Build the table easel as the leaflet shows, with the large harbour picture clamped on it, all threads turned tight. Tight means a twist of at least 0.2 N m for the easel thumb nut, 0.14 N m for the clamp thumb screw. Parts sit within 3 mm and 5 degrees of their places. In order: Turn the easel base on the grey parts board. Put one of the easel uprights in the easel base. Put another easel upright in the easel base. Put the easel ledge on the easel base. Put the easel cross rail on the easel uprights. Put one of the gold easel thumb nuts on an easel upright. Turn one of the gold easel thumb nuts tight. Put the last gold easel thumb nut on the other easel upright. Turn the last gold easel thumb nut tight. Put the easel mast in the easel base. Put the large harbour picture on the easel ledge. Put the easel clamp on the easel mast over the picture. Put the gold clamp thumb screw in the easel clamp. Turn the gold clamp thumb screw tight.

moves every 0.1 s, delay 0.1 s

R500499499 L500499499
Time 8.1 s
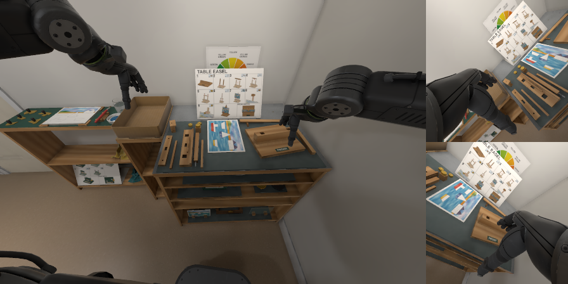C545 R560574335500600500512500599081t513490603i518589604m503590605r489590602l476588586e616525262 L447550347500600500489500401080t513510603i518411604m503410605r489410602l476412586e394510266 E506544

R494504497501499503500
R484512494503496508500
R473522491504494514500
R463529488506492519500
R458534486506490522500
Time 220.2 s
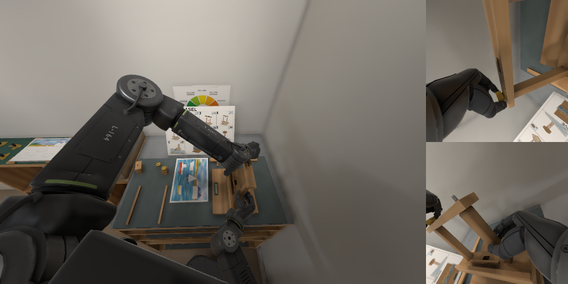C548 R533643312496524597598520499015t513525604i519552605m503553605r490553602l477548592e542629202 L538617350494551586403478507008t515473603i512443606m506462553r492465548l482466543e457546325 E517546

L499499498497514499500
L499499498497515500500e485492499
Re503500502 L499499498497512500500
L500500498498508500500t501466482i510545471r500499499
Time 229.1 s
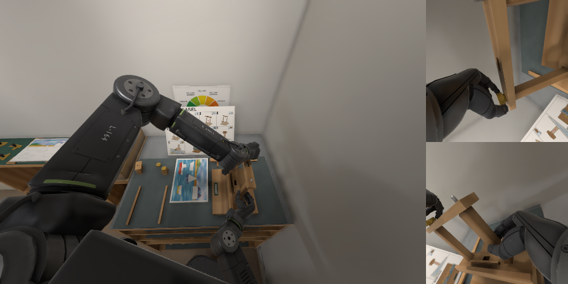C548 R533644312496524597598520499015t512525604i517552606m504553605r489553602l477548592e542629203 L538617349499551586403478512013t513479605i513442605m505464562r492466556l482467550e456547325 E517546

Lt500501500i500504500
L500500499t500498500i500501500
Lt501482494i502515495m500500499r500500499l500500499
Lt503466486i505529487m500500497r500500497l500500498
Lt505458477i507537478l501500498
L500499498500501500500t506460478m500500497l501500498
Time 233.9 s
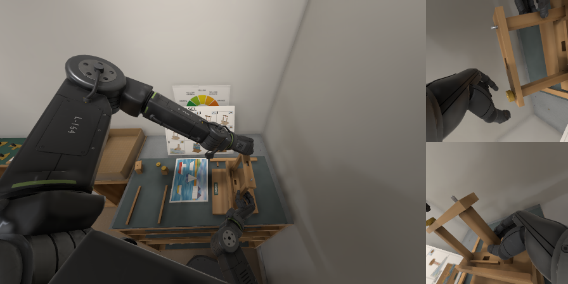C548 R533643312496524597598520499015t512525604i518551606m504552605r489553602l477548592e542629203 L532610347527561574411486544030t513490604i513431606m505463562r491466555l482467550e438537322 E517546

L452520508489479493500e455527493
L450523510488478493500
L450523511488478493500
L450524510488478493500t500498500i500501500
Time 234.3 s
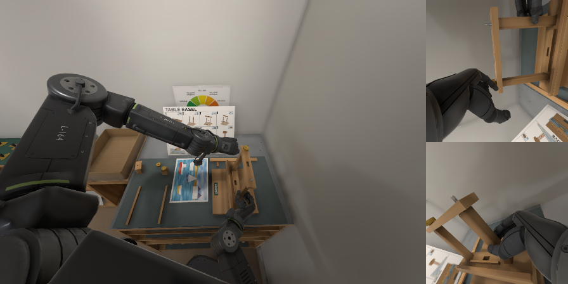C548 R533644312496524597598520499015t512525604i518551606m504552605r489553602l477548592e543629202 L516617350516569571403497524030t513490604i513431606m505463562r491466555l482467550e424546320 E517546

L450524510488478493500t501488499i501511499m500500499r500500499l501500499
L450524510489478493500t500498500i500502500m499500500r500501500l501500500
L450523511489478493500t501490499i501510499m500500499r500500499
L449523511489478493500t499503500i499497500m500500501r500500501
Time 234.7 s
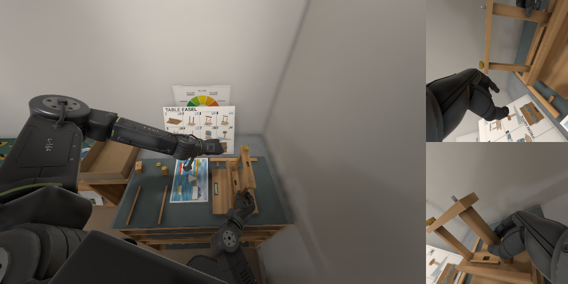C548 R533644312496524597598520499015t512525604i518551606m504552605r489553602l477548592e543629202 L501625353506577564400507501021t513484604i513437605m505463562r491466555l482467550e412554314 E517546

L449523511488478493500
L449524511488478493500e475511480
L450524511488478494500i500498500e478510481
L450523511488478494500e481509482
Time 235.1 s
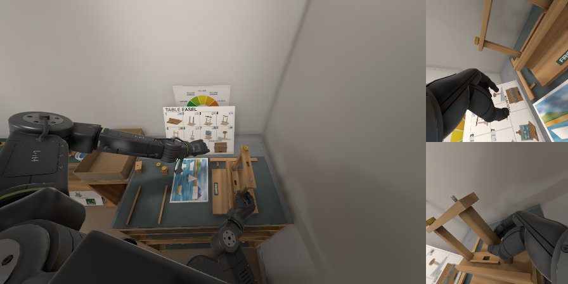C548 R533644312496524597598520499015t512525604i518551606m504552605r489553602l477548592e543629203 L485633357498584553404513476024t512486604i512435605m505463563r491466556l482467550e403559307 E517546

L450523511488478493500e482509482
L449523511489477493500
L449524511489477493500
L449524511489478494500
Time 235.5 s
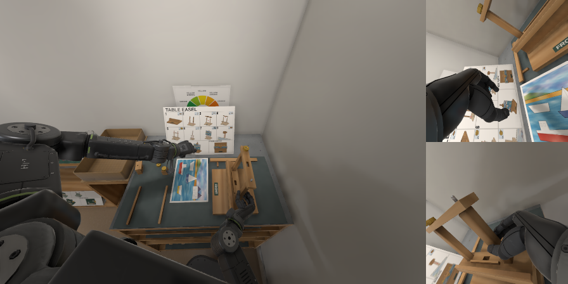C548 R533644312496524597598520499015t512525604i518552606m504552605r489553602l477548592e543629203 L469641360493591541413515452025t512486604i513434605m505463563r491466556l482467550e397562302 E517546

L449523511488478493500
Rt502521492i499485494m499495498r501497499 L449523511488478493500
L449523511488478493500
L449523511489478493500
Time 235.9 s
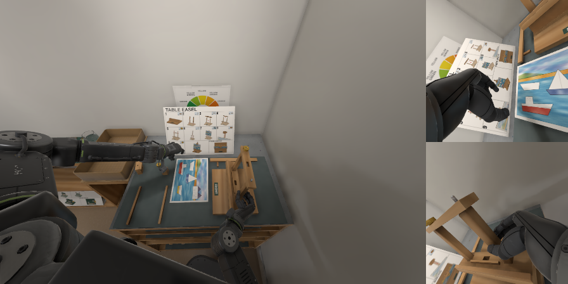C548 R533644312496524597598520499015t512525604i518552606m503553605r490553602l477548592e543629203 L453649364492596527428513431025t512486604i513434605m505463563r491466556l482467550e395564298 E517546

L449523511489478493500
L449523511489478494500
L448524511488478494500
L450524511489478494500
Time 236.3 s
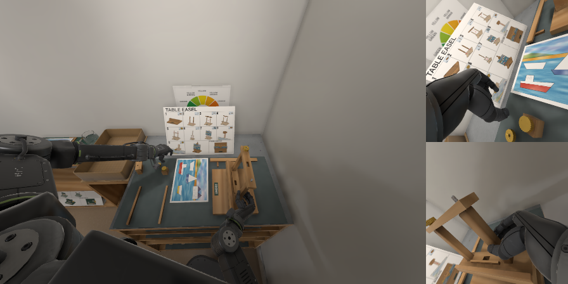C548 R533644312496524597598520499015t512525604i518552606m503553605r490553602l477548592e543629203 L435657368495599511450507414025t512486604i513434605m505463563r491466556l482467550e394565298 E517546

L453523511489479494500
L461524509491483495500
L472525507494488497500
L483523503497493498500
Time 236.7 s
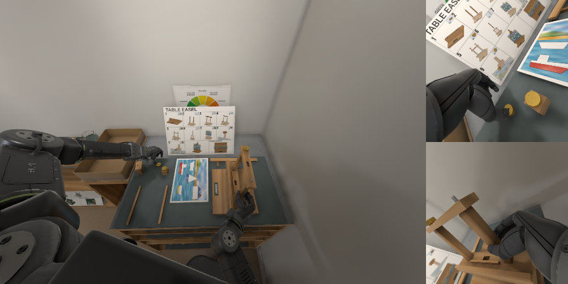C548 R533644312496524597598520499015t512525604i518552606m503553605r490553602l477548592e543629203 L424664370500600501465501406025t512486604i513434605m505463563r491466556l482467550e398565302 E517546

L492515501
L497507499500498500500
hold
hold
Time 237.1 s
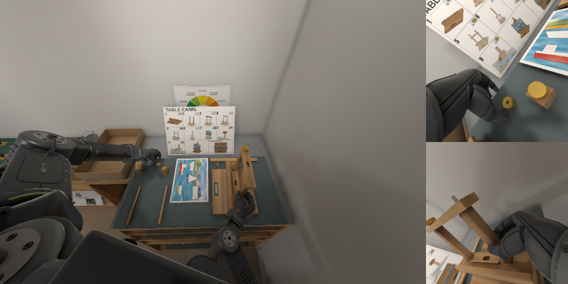C548 R533644312496524597598520499015t512525604i518552606m503553605r490553602l477548592e543629202 L422668371500600500468500405025t512486604i513434605m505463563r491466556l482467550e400568303 E517546

hold
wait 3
L501498500
hold
hold
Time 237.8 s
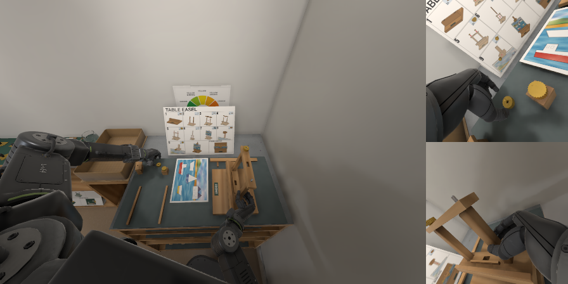C548 R533644312496524597598520499015t512525604i518552606m503553605r490553602l477548592e543629203 L422668371500600500468500405025t512486604i513434605m505463563r491466556l482467550e400568303 E517546

hold
hold
L501505499
L500510498
L500514498
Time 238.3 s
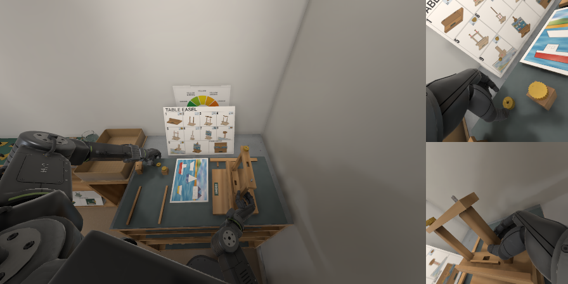C548 R533644312496524597598520499015t512525604i518552606m503553605r490553602l477548592e543629203 L422669371500600500468500405025t512486604i513434605m505463563r491466556l482467550e400569303 E517546

L500515498
L501515499
L501514499
L500511499
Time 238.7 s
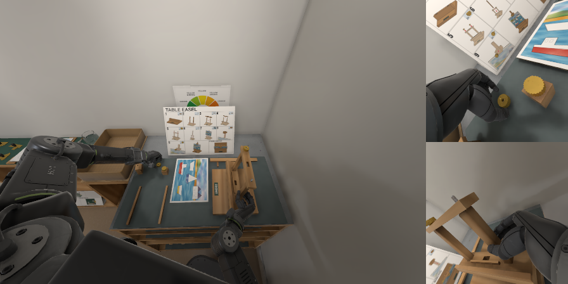C548 R533644312496524597598520499015t512525604i518552606m503553605r490553602l477548592e543629203 L422675371500600500468500405025t512486604i513434605m505463563r491466556l482467550e402574303 E517546

hold
hold
Lt500497500i500503500
Lt500495500i500505500
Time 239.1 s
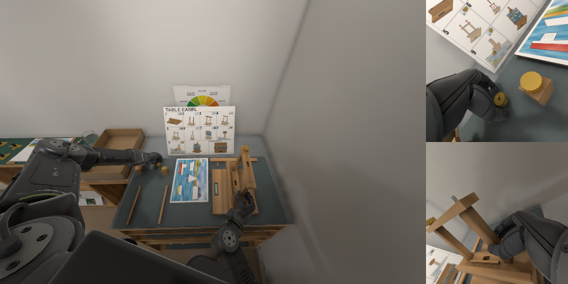C548 R533644312496524597598520499015t512525604i518552606m503553605r490553602l477548592e543629203 L422676371500600500468500405024t512486604i513435605m505463563r491466556l482467550e403575303 E517546

hold
Lt500496500i500505500
Li500505500
Lt500497500i500505500
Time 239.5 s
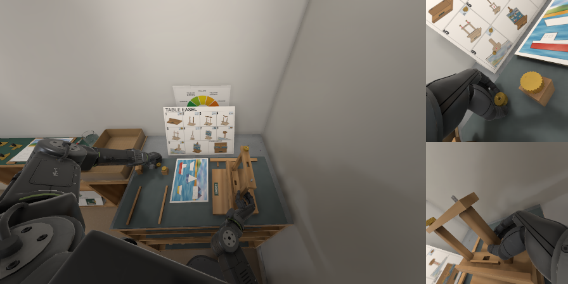C548 R533644312496524597598520499015t512525604i518552606m503553605r490553602l477548592e543629203 L422676371500600500468500405016t512481604i513441605m505463563r491466556l482467550e403575303 E517546

Lt500497500i500505500
Li500505500
Lt500501500i500501500
Rt502520493m501494498r500498500 Lt501495499i501506498m500500499r500500499
Lt501489498i502511497m500500497r500500497l500500498
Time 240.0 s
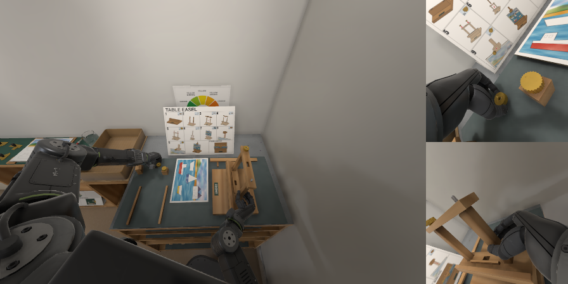C548 R533644312496524597598520499015t512525604i518552606m503553605r490553602l477548592e543629203 L422676371500600500468500405014t512480604i513444606m505463563r491466556l482467550e403575303 E517546

Lt501485496i502514495
L501497498m500500497l501500498
Rr500496499 L501488498t501485496i501514496m500500497r500500498l501500498
L501477499r500500498
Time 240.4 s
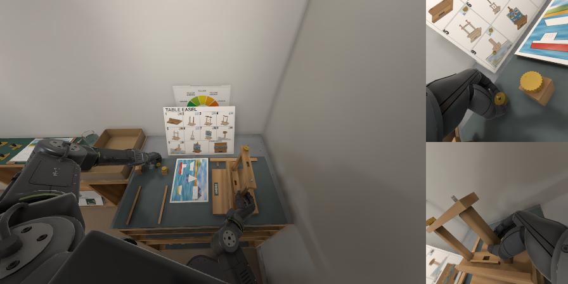C548 R533644312496524597598520499015t512525604i518552606m504553606r490553603l477548592e543629202 L422676371500600500468500405011t512479604i513446605m505463559r492466553l483467548e402575303 E517546

L501471499i502514496m500500497r500500498l500500498
L500471498r500500498l500500498
L500479497
Lm500500498r500500498l500499498
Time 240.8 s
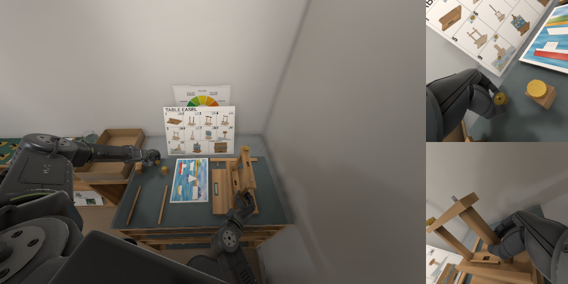C548 R533644312496524597598520499015t512525604i518552606m504553606r490553603l477548592e543629203 L422668371500600500469500405011t512478604i513446605m505463556r492466551l482467545e399568302 E517546

L501494498
hold
Lm500499498r500499498l500499499
hold
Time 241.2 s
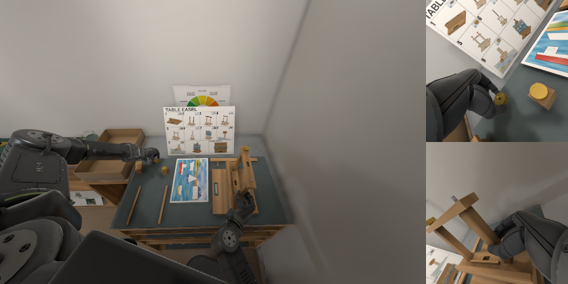C548 R533644312496524597598520499015t512525604i518552606m504553606r490553603l477548592e543629203 L422666371500600500468500405011t512478604i513446605m505463554r492466549l482466544e399566302 E517546

L503498498
L513490494e496494497
L525480490501501500500e490491491
L540469484502501501500r500499499e486488487
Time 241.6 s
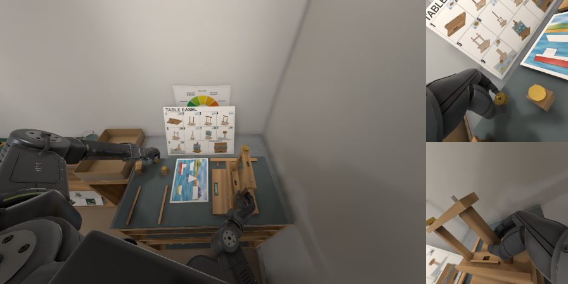C548 R533644312496524597598520499015t512525604i518552606m504553606r490553603l477548592e543629202 L425664370500600500468500405012t512478604i513446605m505462553r492466548l482465543e398565301 E517546

L549462480503502501500e485488485
L555458478503502501500e488488488
L558456477503502500500e493490493
L559456477503502500500e497490498
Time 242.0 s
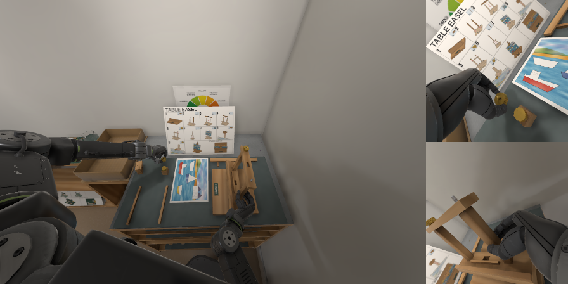C548 R533644312496524597598520499015t512525604i518552606m504553606r490553603l477548592e543629203 L440652364499600503467503406012t512478604i513446605m505462553r492465547l482465543e394562297 E517546

L559456476503502500500
L559456477503502501500
L559457476
L560458475502502501500
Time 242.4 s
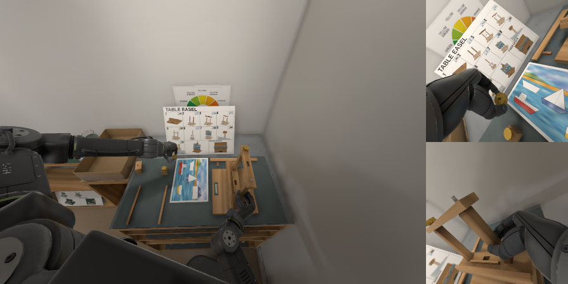C548 R533643312496524597598520499015t512525604i518552606m504553606r490553603l477548592e543629203 L458638357498600507465506406012t512478604i513446605m505462553r492465547l482465543e394559299 E517546

L560460473501502501500e520491522
L561463472501503502500e526490527
L561465471500503502500e532487531
L562468469499503503500
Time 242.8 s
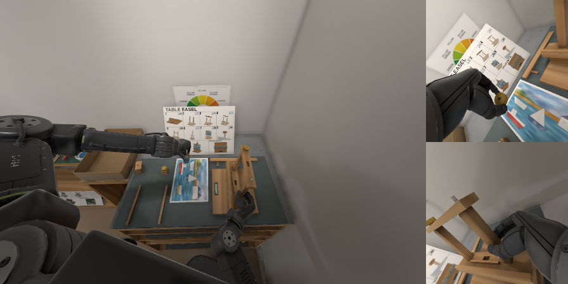C548 R533644312496524597598520499015t512525604i518552606m504553606r490553603l477548592e543629203 L477627349497600508463506407012t512478604i513446605m505462553r492465547l482465543e401556306 E517546

L563470467499504503500
L564473466498504504500
L564476464497504504500e564480535
Re500501500 L565478463496504505500e573468532
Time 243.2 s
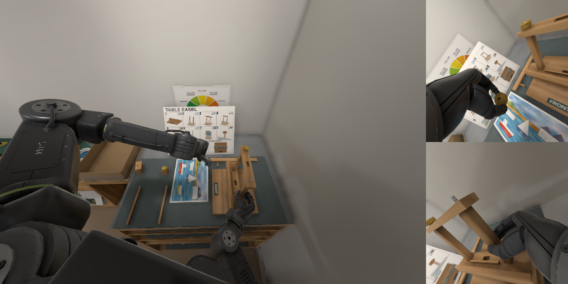C548 R533644312496524597598520499015t512525604i518552606m504553606r490553603l477548592e543629203 L496619339493600506459503409012t512478604i513446605m505462553r492465547l482465543e417553317 E517546

L565480462496505505500e582455526
L564482462496505505500e587448516
L564482462496505505500e591443504
L563482462496505505500e589447494
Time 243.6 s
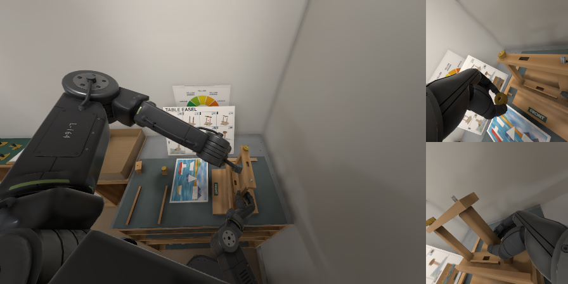C548 R533644312496524597598520499015t512525604i518552606m504552606r490553603l477548592e542629202 L516613327488599503455497411012t512478604i513446605m505462553r492465547l482465543e443538323 E517546

L562483463496504505500e586453485
L558485465496504505500e574467483
L550490468497504504500e560482484
L535500476497503503500
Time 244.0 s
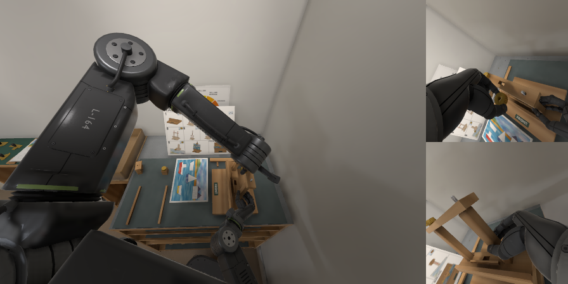C548 R532644312496524597598520499015t512524604i518551606m504552605r490553603l477548592e542629203 L534608317482598499451491413012t512478604i513446605m505462553r492465547l482465543e467526319 E517546

L520510484
L508512492
L502509496
hold
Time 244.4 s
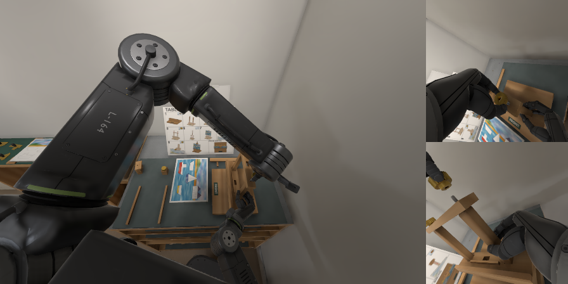C548 R533643312496524597598520499015t512524604i518551606m504552605r490552603l477548592e542629203 L539611313481598498450488414012t512478604i513446605m505462553r492465547l482465543e474528318 E517546

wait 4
L500499499
L499501500
L497503502501500499500
L495506502501500498500
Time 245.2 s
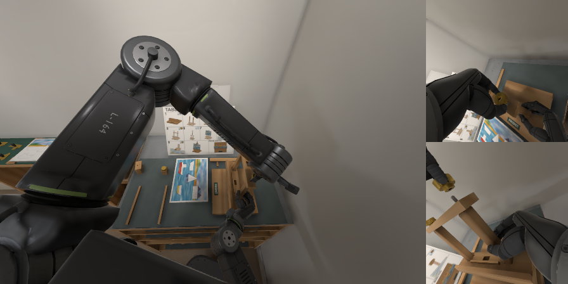C548 R533643312496524597598520499015t512524604i518551606m504552605r490552603l477548592e542629203 L539611313481598498450489414012t512478604i513446605m505462553r492465547l482465543e474528318 E517546

L495506502
L496506500
L498506500
L498506499
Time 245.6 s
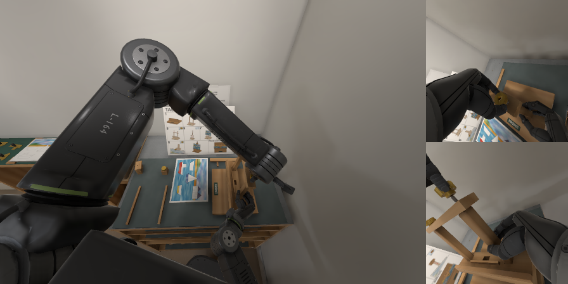C548 R533643312496524597598520499015t512524604i518551606m504552605r490552603l477548592e542629203 L538613314483599499450490414012t512478604i513446605m505462553r492465547l482465543e473529319 E517546

L498507499
L498506499
hold
hold
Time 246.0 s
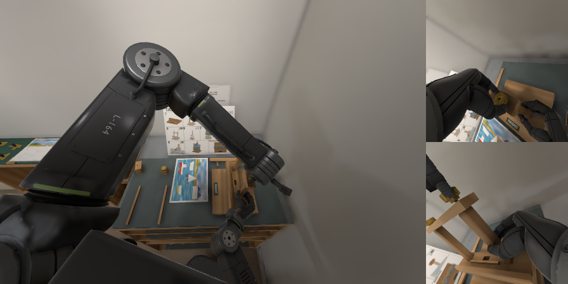C548 R533643312496524597598520499015t512524604i518551606m504552605r490552603l477548592e542629203 L537616314483599499450490414012t512478604i513446605m505462553r492465547l482465543e473531319 E517546

hold
L500501499497514500500t502483495i503516494r499499500e486507506
L500501499494528500500t503479493i504520492e471519512
L500501499492539500500t503478493e459524515
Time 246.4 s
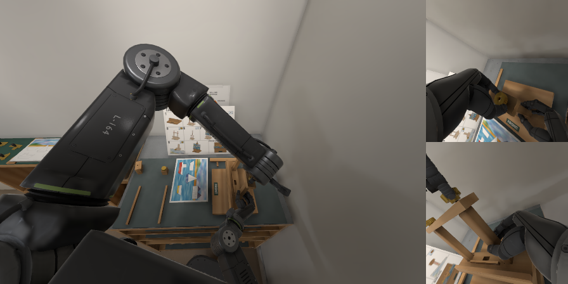C548 R532644312496524597598520499015t512524604i518551606m504552605r490552603l477548592e542629203 L538616314482598498441488420011t513478604i514446605m505462553r491464547l482465543e470532321 E517546

L499500500491544499500
L499500500491545499500i501520492
L500500499491546499500
L501500499491546499500
